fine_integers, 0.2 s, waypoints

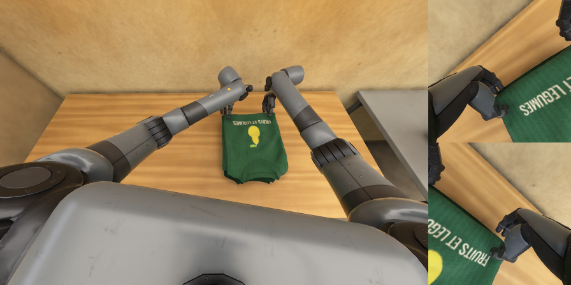R 653 -194 97, -43 -9 -90, 88 19 -44, 38, tips 17 19 124, 26 74 124, 6 74 124, -15 74 121. L 608 13 95, -44 -9 -89, -87 -19 45, 38, tips 17 -19 123, 26 -74 124, 6 -74 125, -15 -74 121. Base. Head 9 62. Camera 114 10 691, 46 7 -88, 16 -99 0
65287,-19375,9675,-17636,-21853,5029,3845,1723,1901,12383,2600,7397,12447,560,7395,12428,-1503,7430,12109,60797,1300,9503,21447,-17234,-4146,3818,1717,-1942,12345,2602,-7416,12450,560,-7403,12466,-1503,-7429,12085,0,0,0,1561,10826

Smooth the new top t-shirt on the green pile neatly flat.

66031,-19150,9903,-17775,-22023,4776,3835,1697,1858,12346,2580,7390,12448,560,7475,12429,-1497,7442,12142,61602,1413,9741,21645,-17386,-3969,3802,1697,-1909,12356,2610,-7405,12452,560,-7471,12477,-1534,-7484,12071,-1,0,2,1561,10823
